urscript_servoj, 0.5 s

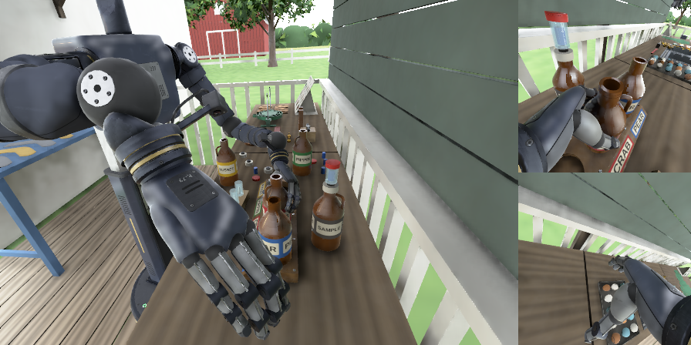R joints 91 65 -90 85 66 -63 44, 632 -441 346, 0 0 -100, 95 -30 0, 96, tips 15 -26 115, 21 120 115, 4 120 116, -13 121 113, -28 116 93. L joints 24 18 -36 87 58 -49 20, 534 -19 135, -22 -65 -73, -95 32 -1, 83, tips 14 -1 125, 21 -99 125, 4 -99 125, -13 -97 122, -28 -94 107. Torso joints 782. Base. Camera 752 -597 583, -37 80 -48, 92 39 -6
servoj([1.5953, 1.1296, -1.5767, 1.4916, 1.1481, -1.0911, 0.7728]) # right
rq_move(0) # right
set_thumb([0.015, -0.026, 0.115]) # right
set_index([0.021, 0.120, 0.115]) # right
set_middle([0.004, 0.120, 0.116]) # right
set_ring([-0.013, 0.121, 0.113]) # right
set_little([-0.028, 0.116, 0.093]) # right
servoj([0.4217, 0.3072, -0.6328, 1.5111, 1.0080, -0.8594, 0.3434]) # left
rq_move(35) # left
set_thumb([0.014, -0.001, 0.125]) # left
set_index([0.021, -0.099, 0.125]) # left
set_middle([0.004, -0.099, 0.125]) # left
set_ring([-0.013, -0.097, 0.122]) # left
set_little([-0.028, -0.094, 0.107]) # left
set_torso([0.782])
set_base([0.000, 0.000, 0.0000])

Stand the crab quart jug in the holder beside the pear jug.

servoj([1.5955, 1.1306, -1.5767, 1.4935, 1.1473, -1.0914, 0.7738]) # right
set_little([-0.028, 0.117, 0.093]) # right
servoj([0.4228, 0.3071, -0.6345, 1.5105, 1.0041, -0.8619, 0.3477]) # left
rq_move(16) # left
set_thumb([0.014, 0.003, 0.125]) # left
set_index([0.021, -0.103, 0.125]) # left
set_middle([0.003, -0.103, 0.125]) # left
set_ring([-0.014, -0.101, 0.122]) # left
set_little([-0.028, -0.098, 0.106]) # left
set_base([0.000, 0.000, -0.0005])
